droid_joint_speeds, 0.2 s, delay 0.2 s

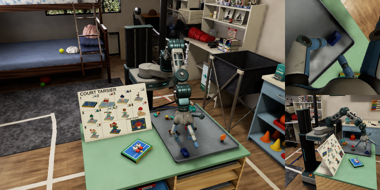R joints -41 57 51 79 -4 37 76, 700 -14 96, 24 0 -97, 2 -100 1, 46, tips 0 -32 158, 124 0 138, 0 33 158, -124 0 138. Torso joints 579. Base. Camera 1481 -499 839, -84 27 -47, 31 95 0

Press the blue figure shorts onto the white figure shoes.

[-0.10, 0.15, -0.05, 0.18, -0.03, -0.31, -0.05, 0.71, 0.000, 0.000, 0.000, 0.000, 0.000, 0.000, 0.000, 0.000, 0.000, 0.000, 0.000, 0.000, 0.000, 0.000, 0.000, 0.00]
